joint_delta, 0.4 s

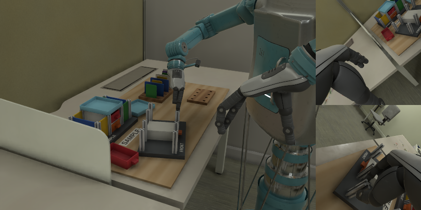R joints 51 61 -69 119 83 -45 -34, 375 -160 840, 2 8 -100, 19 98 8, 12, tips 16 28 124, 15 65 125, 7 44 66. L joints 52 119 -52 139 106 -36 -8, 329 362 1022, 0 0 -100, -87 50 0, 96, tips 15 12 123, 21 -106 124, 4 -106 125. Torso joints 295. Base. Camera 561 808 1278, -11 -91 -40, -99 11 2

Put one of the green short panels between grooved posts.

R521515516527516476520501t500500500i500501500m499499506 B500500500
